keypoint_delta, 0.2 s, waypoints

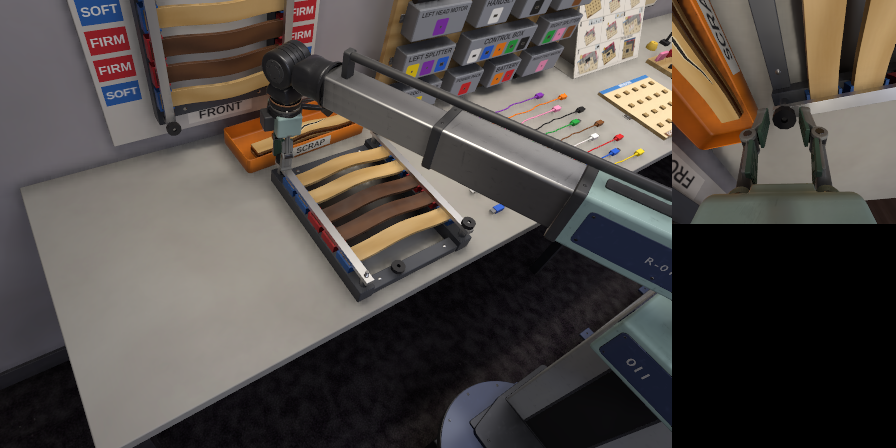R -25 674 732, 0 100 0, 39 0 -92, 39. Base. Camera 1517, 11 77 63, 99 -14 0

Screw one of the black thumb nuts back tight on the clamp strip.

R500500500474500478527500522 B500500500
